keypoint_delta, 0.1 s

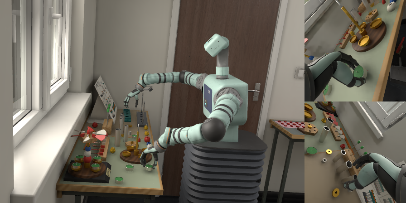R -89 526 2017, 0 100 1, -88 1 -48, 51, tips 13 8 105, 20 71 106, 6 71 105. L 43 659 1420, 0 100 0, 90 0 -43, 34, tips 13 -14 104, 20 -60 105, 5 -60 105. Base. Camera 689, 2 23 97, 100 -9 0

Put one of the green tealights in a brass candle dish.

R500500500504500502497500498t500500500i500500500m500500500 L496478516486499507515499493t500491499i500503500m500503499 B500500500
